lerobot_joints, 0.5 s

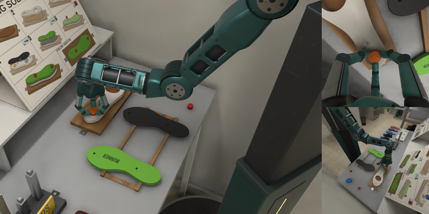R joints -46 23 68 -38 -80 -105, 441 277 55, 0 0 -100, -90 44 0, 29, tips 0 -26 152, 19 11 152, -18 11 152. Torso joints 779. Base. Camera -366 593 934, 57 -43 -71, -54 -84 8
{"j1.pos": -46.0, "j2.pos": 23.2, "j3.pos": 68.4, "j4.pos": -38.4, "j5.pos": -80.2, "j6.pos": -104.9, "grip.pos": 20, "thumb_x.pos": 0.0, "thumb_y.pos": -26.1, "thumb_z.pos": 152.2, "index_x.pos": 18.9, "index_y.pos": 10.9, "index_z.pos": 151.9, "middle_x.pos": -18.2, "middle_y.pos": 10.5, "middle_z.pos": 152.1, "t1.pos": 778.7, "forward.pos": 0.0, "left.pos": 0.0, "turn_left.pos": 0.0}

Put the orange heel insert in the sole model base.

{"j1.pos": -46.0, "j2.pos": 23.4, "j3.pos": 67.8, "j4.pos": -38.5, "j5.pos": -79.8, "j6.pos": -104.5, "grip.pos": 24, "thumb_x.pos": 0.0, "thumb_y.pos": -29.4, "thumb_z.pos": 152.5, "index_x.pos": 21.5, "index_y.pos": 12.6, "index_z.pos": 152.3, "middle_x.pos": -20.9, "middle_y.pos": 12.2, "middle_z.pos": 152.4, "t1.pos": 778.6, "forward.pos": -0.1, "left.pos": 0.0, "turn_left.pos": 0.0}
